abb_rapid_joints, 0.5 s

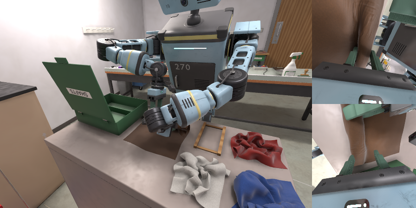R joints 120 28 -110 126 69 -76 13, 401 -86 69, 23 0 -97, 97 -1 23, 58. L joints 97 1 -94 49 120 -111 -37, 414 15 34, -82 1 -58, -58 1 82, 38. Torso joints 417. Base. Camera 946 226 420, -78 -44 -44, -47 88 -5
T_ROB_R: MoveAbsJ [119.7,27.5,-109.6,126.0,68.6,-76.2,13.0], vmax, fine, tool0;
T_ROB_R: g_MoveTo 58.0;
T_ROB_L: MoveAbsJ [96.6,0.5,-93.5,49.3,120.0,-110.6,-37.4], vmax, fine, tool0;
T_ROB_L: g_MoveTo 38.0;
Set_torso [417.1];
Set_base [0.0,0.0,0.0];

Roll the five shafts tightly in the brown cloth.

T_ROB_R: MoveAbsJ [119.1,27.2,-110.0,126.9,67.2,-76.7,14.5], vmax, fine, tool0;
T_ROB_R: g_MoveTo 69.0;
T_ROB_L: MoveAbsJ [96.6,0.5,-93.5,49.3,120.1,-110.8,-37.5], vmax, fine, tool0;
T_ROB_L: g_MoveTo 33.1;
